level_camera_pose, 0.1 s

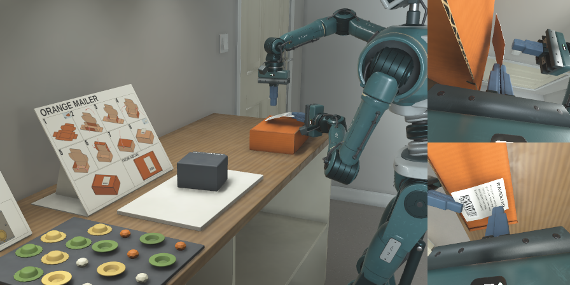R 223 401 1997, 1 100 0, -93 1 37, 0. L 301 440 1947, -55 0 84, 1 -100 1, 0. Base. Camera 548, 0 27 96, 100 0 0
R556600749501600500407501537000 L575610737445500584501400501000 B500500500

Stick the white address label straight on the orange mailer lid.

R554603746501600501407501537000
